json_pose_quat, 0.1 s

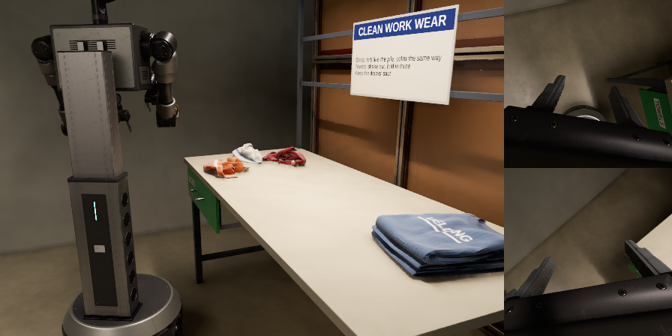R 568 -68 1109, 65 0 -76, -6 -100 -5, 110. L 543 146 995, 43 -7 -90, -6 -100 5, 70. Base. Camera -1694 -793 1340, 97 9 -24, 9 -100 -1
{"right": {"position": [0.568, -0.068, 1.109], "rotation": [0.011, -0.938, 0.036, -0.344], "gripper": 0.110}, "left": {"position": [0.543, 0.146, 0.995], "rotation": [0.029, 0.975, -0.025, 0.220], "gripper": 0.070}, "base": [0.000, 0.000, 0.000]}

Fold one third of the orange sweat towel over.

{"right": {"position": [0.567, -0.069, 1.109]}, "left": {"position": [0.542, 0.145, 0.995]}, "base": [0.005, 0.000, -0.128]}
